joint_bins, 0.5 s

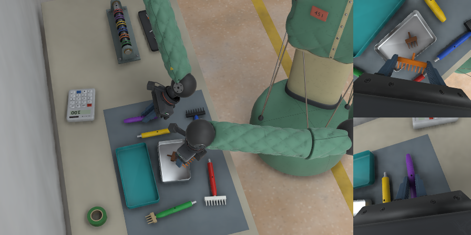R joints -46 134 21 119 57 -69 -53, 746 -479 19, 42 -55 -72, -80 -60 0, 17. L joints 80 1 -71 68 -97 92 -45, 854 -257 64, -8 -24 -97, -95 32 0, 71. Torso joints 556. Camera 1620 117 1555, -49 -26 -83, -44 90 -2

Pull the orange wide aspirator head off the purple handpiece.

127 128 128 127 129 128 130 82 128 128 128 128 128 128 128 142 128
